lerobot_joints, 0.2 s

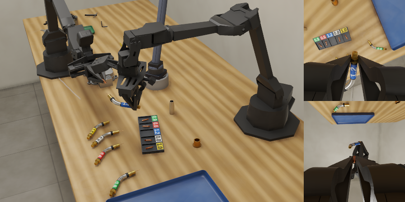R joints 58 15 110 -3 -31 2, 366 27 216, 51 86 -7, -86 51 1, 5. L joints 37 21 66 3 92 -37, 427 182 199, -2 -6 -100, 96 27 -3, 13. Camera 1176 711 789, -72 -45 -53, -51 86 -5
{"right_j1.pos": 57.9, "right_j2.pos": 15.0, "right_j3.pos": 110.1, "right_j4.pos": -2.6, "right_j5.pos": -31.2, "right_j6.pos": 2.4, "right_grip.pos": 8, "left_j1.pos": 36.7, "left_j2.pos": 20.8, "left_j3.pos": 66.4, "left_j4.pos": 3.4, "left_j5.pos": 91.6, "left_j6.pos": -37.3, "left_grip.pos": 20}

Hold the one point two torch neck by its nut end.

{"right_j1.pos": 57.9, "right_j2.pos": 16.9, "right_j3.pos": 108.6, "right_j4.pos": -2.4, "right_j5.pos": -31.6, "right_j6.pos": 2.4, "right_grip.pos": 0, "left_j1.pos": 36.7, "left_j2.pos": 20.8, "left_j3.pos": 66.4, "left_j4.pos": 3.3, "left_j5.pos": 91.6, "left_j6.pos": -37.3, "left_grip.pos": 5}
